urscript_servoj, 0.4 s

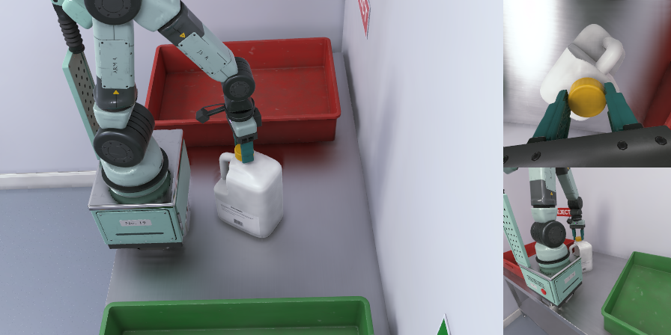R joints 7 4 17 143 -2 33 -7, 265 13 268, 0 0 -100, -32 95 0, 46. Camera 349 -949 1267, -5 67 -74, 100 1 -6
servoj([0.1257, 0.0655, 0.2961, 2.5029, -0.0388, 0.5743, -0.1260])
rq_move(129)

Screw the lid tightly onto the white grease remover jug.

servoj([0.0455, 0.0889, 0.2165, 2.5115, -0.0427, 0.5435, 0.6481])
rq_move(164)
